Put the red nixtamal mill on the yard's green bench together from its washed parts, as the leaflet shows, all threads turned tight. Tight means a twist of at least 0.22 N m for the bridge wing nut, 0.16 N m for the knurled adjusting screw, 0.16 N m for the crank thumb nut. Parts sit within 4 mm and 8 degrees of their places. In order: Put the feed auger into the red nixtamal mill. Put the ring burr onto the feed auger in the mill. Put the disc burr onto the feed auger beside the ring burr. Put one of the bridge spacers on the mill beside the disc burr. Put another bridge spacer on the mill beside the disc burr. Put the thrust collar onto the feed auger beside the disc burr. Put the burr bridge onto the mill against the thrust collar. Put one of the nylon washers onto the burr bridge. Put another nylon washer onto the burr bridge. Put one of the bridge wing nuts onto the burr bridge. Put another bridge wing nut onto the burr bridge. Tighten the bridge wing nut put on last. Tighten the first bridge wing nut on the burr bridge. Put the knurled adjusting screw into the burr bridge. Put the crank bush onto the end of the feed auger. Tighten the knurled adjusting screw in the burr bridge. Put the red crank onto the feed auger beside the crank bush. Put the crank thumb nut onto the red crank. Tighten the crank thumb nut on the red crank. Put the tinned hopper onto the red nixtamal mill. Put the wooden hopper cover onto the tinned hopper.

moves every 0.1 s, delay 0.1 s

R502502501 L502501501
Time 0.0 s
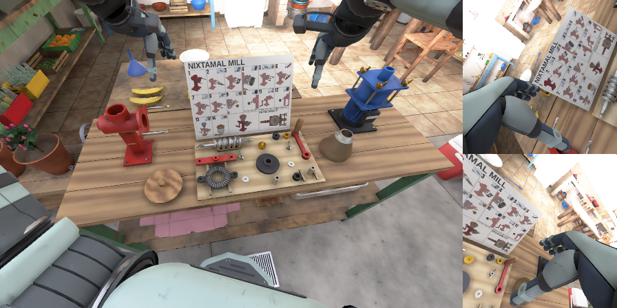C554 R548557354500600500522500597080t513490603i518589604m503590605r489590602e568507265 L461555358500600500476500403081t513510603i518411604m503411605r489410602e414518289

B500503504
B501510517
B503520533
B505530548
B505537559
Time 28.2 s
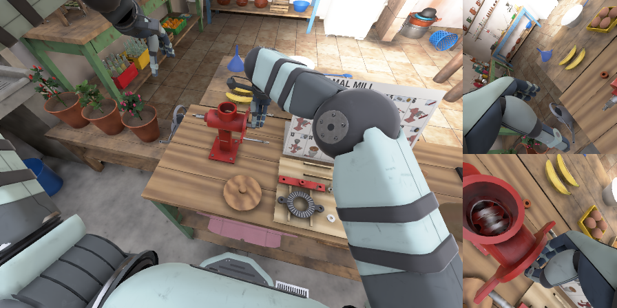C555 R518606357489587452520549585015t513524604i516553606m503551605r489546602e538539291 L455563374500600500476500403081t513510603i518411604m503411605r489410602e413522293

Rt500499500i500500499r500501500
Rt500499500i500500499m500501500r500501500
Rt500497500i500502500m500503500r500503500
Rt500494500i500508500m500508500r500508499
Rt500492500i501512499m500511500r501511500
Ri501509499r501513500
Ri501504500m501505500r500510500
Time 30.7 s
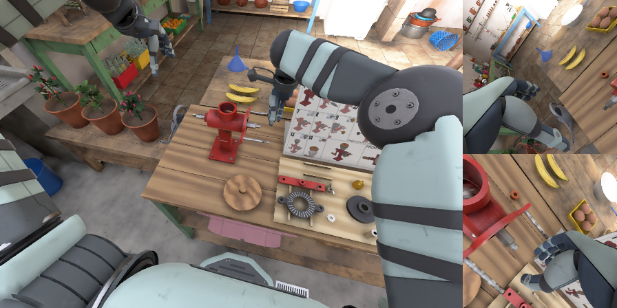C555 R530598354489587452520549585036t512515604i517564605m504564605r489564602e547531288 L455563374500600500476500403081t513510603i518411604m503411605r489410602e413522293

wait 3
Ri500501500
Rt500494501i501507501m500504501r500495498
Rt500485501i502516501m500513502r501481489
Rt500479499i502519500m501521501r502472473
Rt500481498i502517498m502520499r502477461
Ri501510498m502513499r501490469
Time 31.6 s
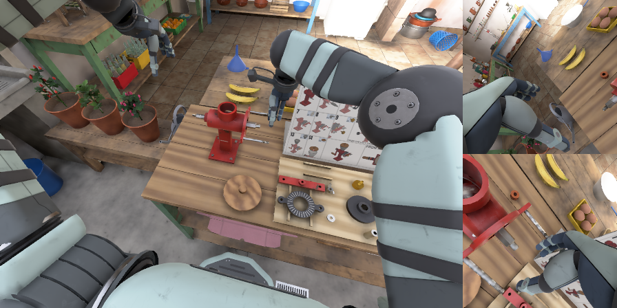C555 R530599354489587452520549585071t512498605i519582606m504580607r491539582e547531288 L455563374500600500476500403081t513510603i518411604m503411605r489410602e413522293

Rm501506499r500498482
Rr500500493
hold
R503497492502495501500t500507501i500497501m500497500
R505492482504486503500t500511501i500493501m500493500
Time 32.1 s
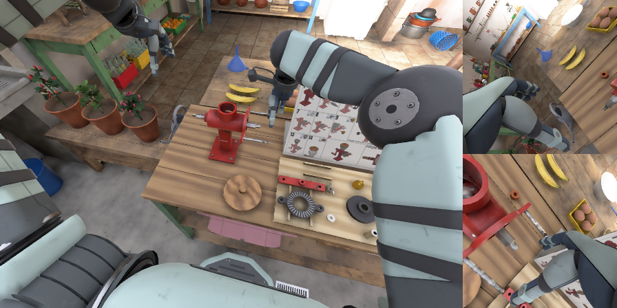C555 R530599354489587452519549585080t512490603i520589604m505589605r491534556e549529287 L455563374500600500476500403081t513510603i518411604m503411605r489410602e413522293

R508486475506479505500t500508501i500490501m500490500
R509484471508476505500t500505500i500490500m500490500
R508485470508475505500t500504500i500496500m500495500e543483476
R507488470508475505500t500501500i500501500m500499500
R507494471508475505500t500508500i500497500m500497500r500500499
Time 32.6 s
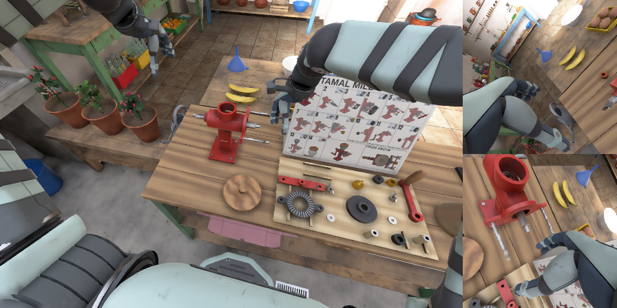C555 R533592343499592461483538591064t512501604i520577605m505578605r492534556e567519277 L455562374500600500476500403081t513510603i518411604m503411605r489410602e413522294

R507500470507474506500t500502500i500499500m500499500
R508507470507475506500t500504500i500499500m500498500
R509514470508475505500t500498500i500499500
R509522470508475505500i500499500r500500501
R508529470508475505500
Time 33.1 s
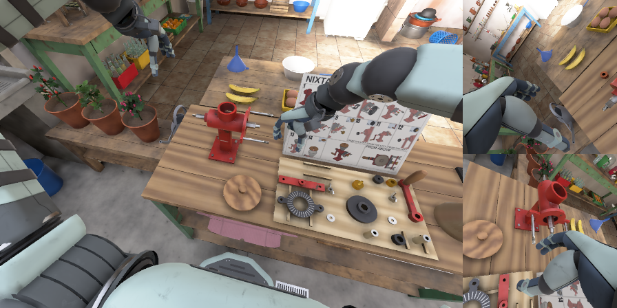C555 R538595326505598479435520574058t512505605i520576606m505575605r492534555e591519263 L455563374500600500476500403081t513510603i518411604m503411605r489410602e413522294

R508535470507474505500
R509539471507474505500
R509542471508475505500
R508543472508477505500e523530501
R506541478506482504500
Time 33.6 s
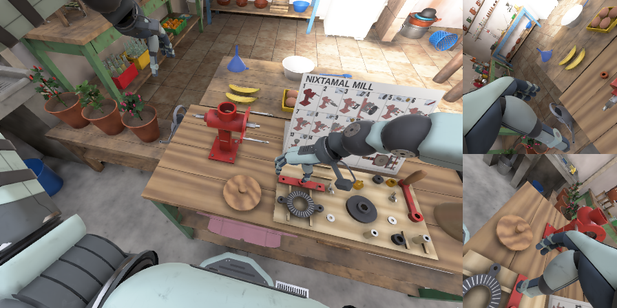C555 R542616311502600496407504537059t512503605i520575606m505575605r492534556e605532260 L455563374500600500476500403081t513510603i518411604m503411605r489410602e413522294

R504538487503489502500
R502526495
R500511499500499500500
hold
hold
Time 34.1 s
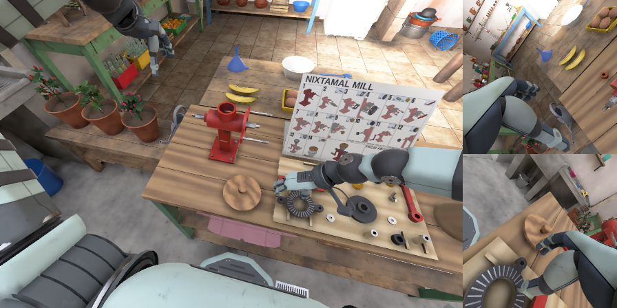C555 R543630307500600500403500524059t512503605i520575606m505575605r492534556e607538263 L455563374500600500476500403081t513510603i518411604m503411605r489410602e412522294

hold
hold
hold
R499500500
R499500500
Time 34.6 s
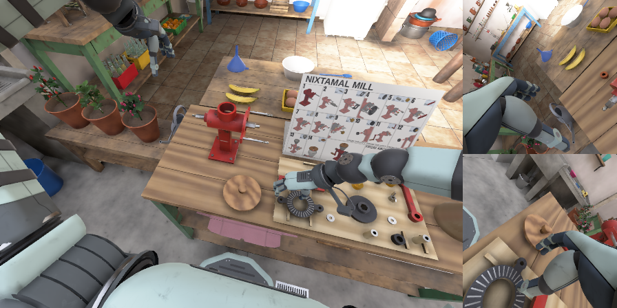C555 R543630307500600500403500524059t512503605i520575606m505575605r492534556e607538264 L455563374500600500476500403081t513510603i518411604m503411605r489410602e413522294

hold
hold
R501511499501499500500
R503523499
R503523500500499500500
R502517499
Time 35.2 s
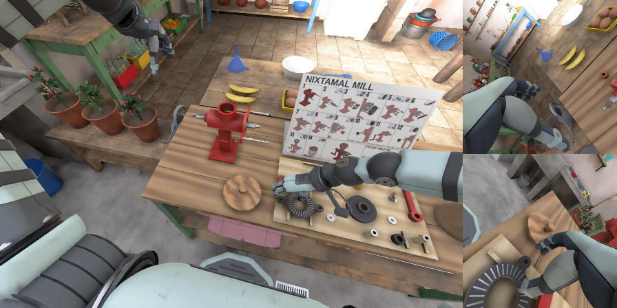C555 R544636307500600500403500523059t512503605i520575606m505575605r492534556e607542267 L455563374500600500476500403081t513510603i518411604m503411605r489410602e413522294

R500514498
R500511499501499499500
R500506499
R500502499500500500500
hold
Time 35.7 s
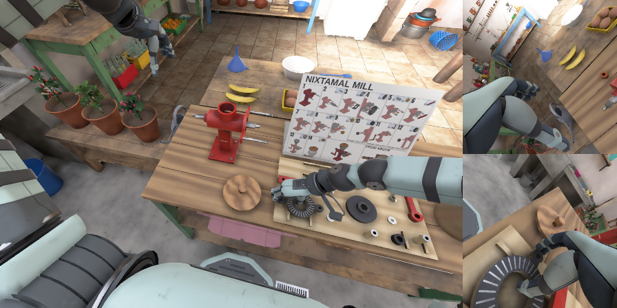C555 R544642307500600500402500522059t512503605i520575606m505575605r492534556e606545269 L455563374500600500476500403081t513510603i518411604m503411605r489410602e413522294

hold
Rt500501500i500499500m500498500
Rt500504500i500496500m500495500
Rm500495500
Rt500504500i500496500m500495500
Rt500504500i500496500m500495500
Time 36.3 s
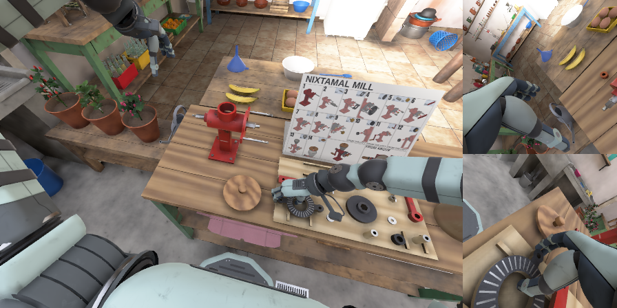C555 R544642307500600500402500522053t512506605i520572606m505571605r492534556e606545269 L455563374500600500476500403081t513510603i518411604m503411605r489410602e413522294

Rt500504500i500496500m500499500
Rt500504500i500501500m500501500
Rt500504500i500501500m500501500
Rt500504500i500501500
Rt500504500
Rt500504500
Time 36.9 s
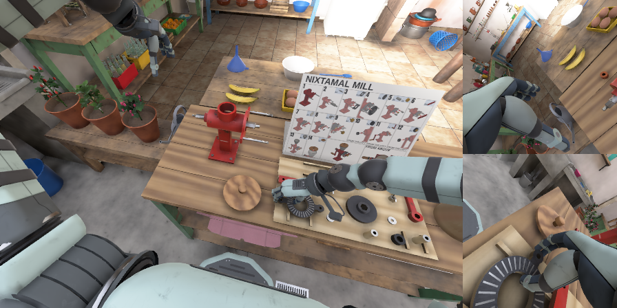C555 R544642307500600500402500522042t513515605i520570606m505569605r492534555e606545269 L455563374500600500476500403081t513510603i518411604m503411605r489410602e412522294

Rt500507499i500496500m500495499r500500499
Rt502524494i499487499m500487497r500500498
Rt504539484i498479496m499479493r500500497
Rt504542481i498477495m499478493
Rt504543480i498476494m500476492r500500498
Rt504540482i498477495m501478493r500500498
Rt503533488i498482497m501482495r500500498
Rt503535486i497481496m500481495r500500498
R500497499t504541481i497477495m499477493r500500498
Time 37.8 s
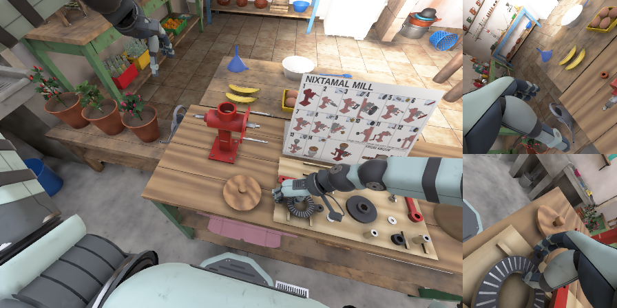C555 R544642307500600500402500522039t513516605i521568605m505568605r492534551e606545269 L455563374500600500476500403081t513510603i518411604m503411605r489410602e413522294

R500488499t504540482i497478495m499478493r500500498
R500478500500500501500t502533487i498482497m500482495r500501498
R500469503498502503500t503536485i498481496m501481494r500501498
R501465507496505506500t503539482i497479495m500479493
R502473512494508509500t504543479i497476494m500477492r500501499
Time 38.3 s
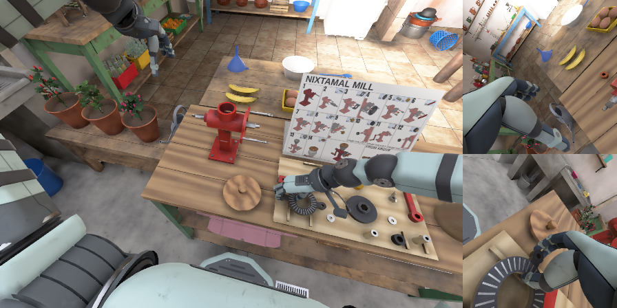C555 R544632308496600498403497524039t513516605i521568605m505567605r492535548e608540264 L455563374500600500476500403081t513510603i518411604m503411605r489410602e412522293

R503485516493510511500t505543479
R504491517492511512500i497477495r500501499
R504492517492511513500
R503492516492511513500
R503492516492511512500
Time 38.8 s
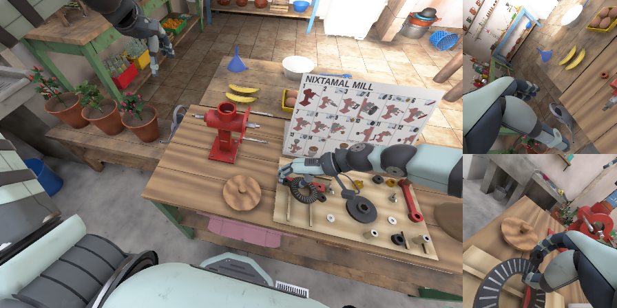C555 R545626316475596488411482542038t511516605i521567605m506567605r491536547e611546262 L455563374500600500476500403081t513510603i518411604m503411605r489410602e412522293

R503491516492511512500
R503492516492511512500
R503492516492511513500
R503492516492511513500
R503492516492511512500t510543479
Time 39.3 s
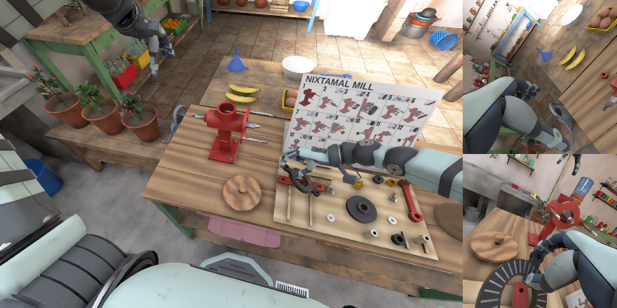C555 R546621326447583482430469564038t509516604i520567605m506567605r491536547e615557262 L455563374500600500476500403081t513510603i518411604m503411605r489410602e412522293

R503492515492511512500
R503492515492511513500
R503493515492511513500
R502493515491511512500
R502493515491511512500
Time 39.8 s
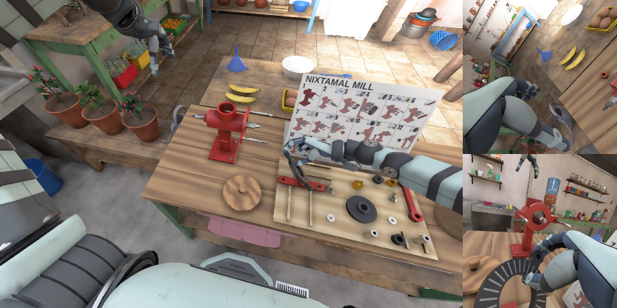C555 R547617334427566483451466580038t511516605i520567605m506567605r491536547e616565262 L455563374500600500476500403081t513510603i518411604m503411605r489410602e412522293

R502492515492511513500
R502493515492511513500
R502493515492512513500t510544478
R502492515492512513500
R502492515491511513500
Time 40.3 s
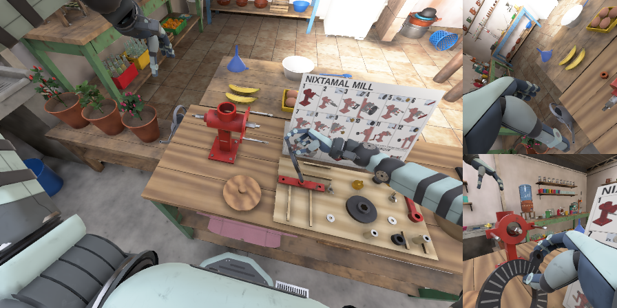C555 R548613345409541493480471594038t510516604i520567605m506567605r491536547e616574262 L455563374500600500476500403081t513510603i518411604m503411605r489410602e412522293

R501493514491511513500
R501493515492511513500t512544478
R501493514492511513500
R501492514491511513500e498513500
R499492514491511513500e497511502
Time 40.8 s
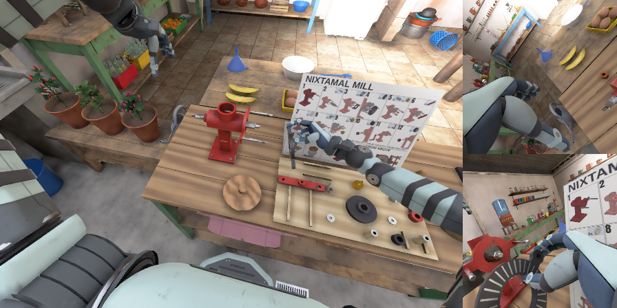C555 R549609354402517508505485599038t512516605i520567605m506567605r491536547e615581263 L455563374500600500476500403081t513510603i518411604m503411605r489410602e412522293

R495493515492511512500e494509507
R488493516493510511500e492508510
R479494513495507508500
R474496509497503504500
R482498504
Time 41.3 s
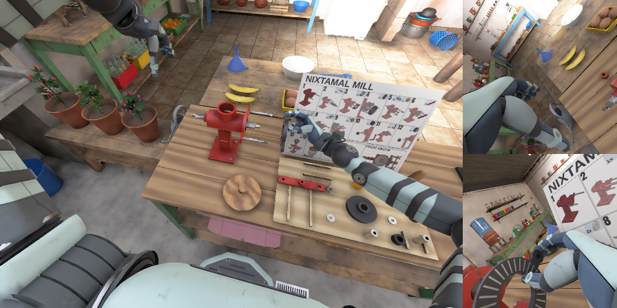C555 R544606362403501523522499597038t512516605i521567605m506567605r491536547e612584266 L455563374500600500476500403081t513510603i518411604m503411605r489410602e412522293

R493498500
hold
hold
hold
hold
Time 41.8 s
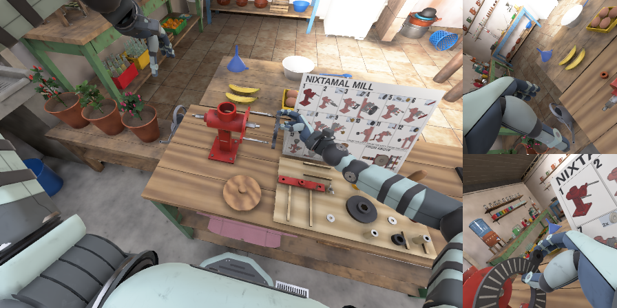C555 R539605363403500523523500597038t512516605i521567605m506567605r491536547e610585269 L455563374500600500476500403081t513510603i518411604m503411605r489410602e412522293

R496500501497500503500
R493501503496499505500
R495501502497499504500
hold
R500498498
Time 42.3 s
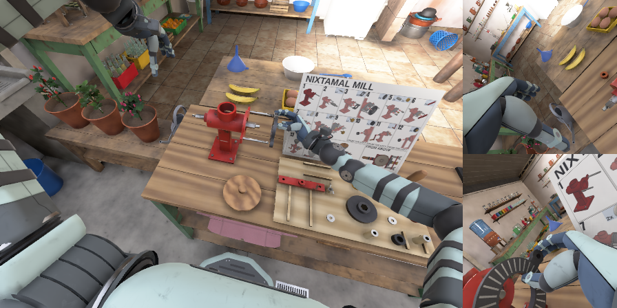C555 R538606365403496522522504597038t512516605i521567605m506567605r491536547e609586270 L455563374500600500476500403081t513510603i518411604m503411605r489410602e412522293

hold
hold
hold
R499498499
R499497499500500500500
R498497499t511544478i497476494m499477493
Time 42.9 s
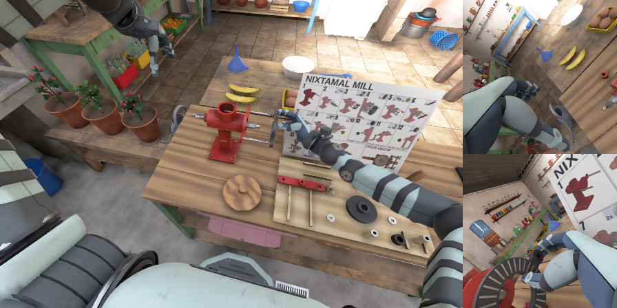C555 R538606364403496522522504597038t512516605i521567605m506567605r491536547e609586270 L455563374500600500476500403081t513510603i518411604m503411605r489410602e412522293

hold
R498499499
R497499499
R495499500
R495498500
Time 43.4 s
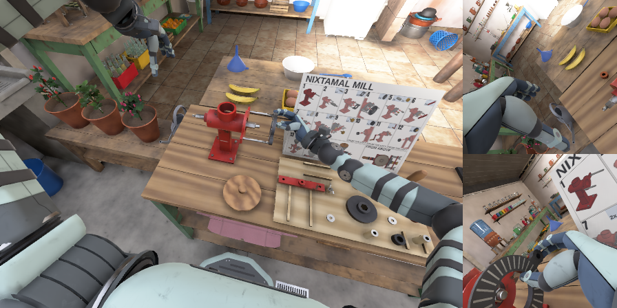C555 R536606365403496522522504597038t516516605i520568605m505566605r491536547e608586271 L455563374500600500476500403081t513510603i518411604m503411605r489410602e412522293

hold
R498498499
Rt506543478
hold
R499498499
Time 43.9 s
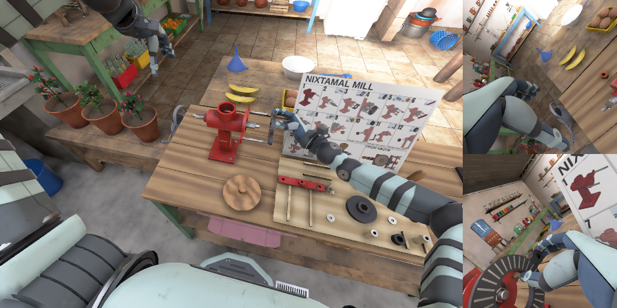C555 R535606365402496522522504598038t515517604i520568605m505567605r491536547e608586271 L455563374500600500476500403081t513510603i518411604m503411605r489410602e412522293

R504498498
R508498497
R506499497
hold
R501499498
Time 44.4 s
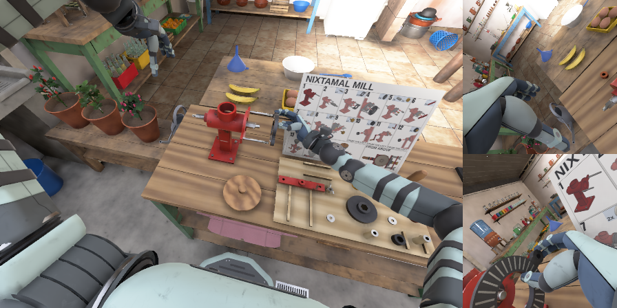C555 R538606364403496522522504597038t514517604i520568605m505567605r491536547e609586270 L455563374500600500476500403081t513510603i518411604m503411605r489410602e412522293

hold
hold
hold
Rt506543479
R499498498
hold
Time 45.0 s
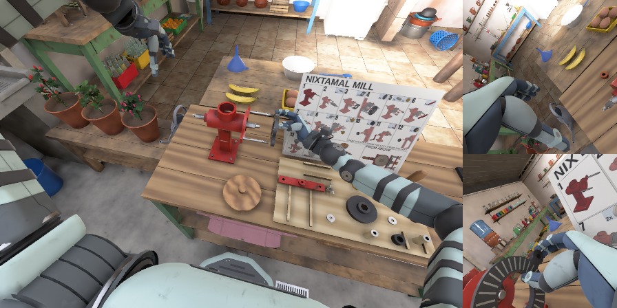C555 R538606364403496522522504597038t513517604i520568605m505567605r491536547e609586270 L455563374500600500476500403081t513510603i518411604m503411605r489410602e412522293

hold
hold
R500498499499501499500
R500498499498502498500
hold
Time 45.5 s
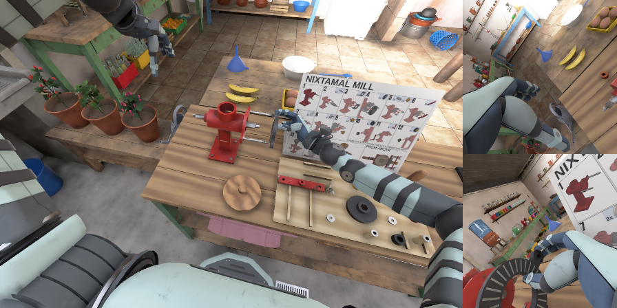C555 R538606364403498523523504597038t510517604i521567605m505568606r491536547e609585270 L455563374500600500476500403081t513510603i518411604m503411605r489410602e412522293

hold
hold
R499498499498500500500t511543479m500476492
R498497499497500500500
hold
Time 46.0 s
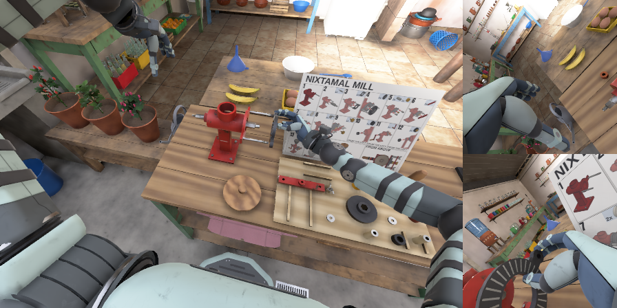C555 R537605364403499524524506597038t511517604i521568605m505568606r491536547e609584270 L455563374500600500476500403081t513510603i518411604m503411605r489410602e412522293

R499498499
R498499499
R496499500
R495499500
R495498500
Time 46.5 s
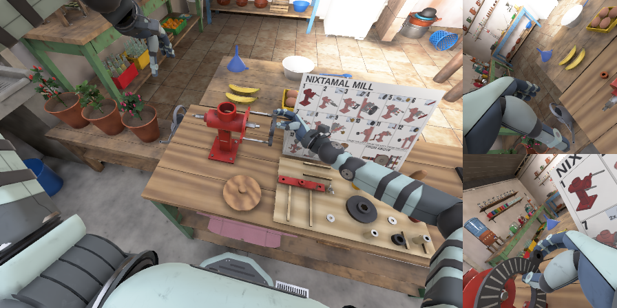C555 R536606365403499524524507597038t512517604i521568605m505568606r491536547e609584270 L455563374500600500476500403081t513510603i518411604m503411605r489410602e412522293

hold
hold
hold
R503498498
R507498496
R506498497
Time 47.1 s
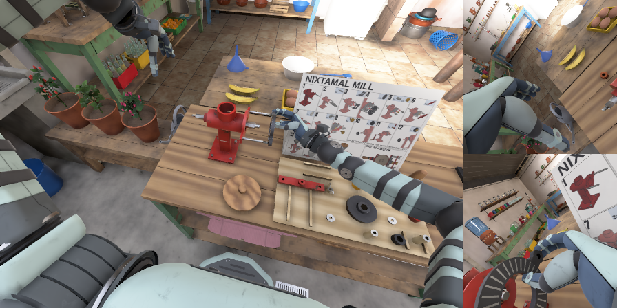C555 R536605365403499523523507597038t512517604i521568605m505568606r491536547e609584271 L455563374500600500476500403081t513510603i518411604m503411605r489410602e412522293

Rt511543479
hold
hold
R500499498501500499500
R500499498
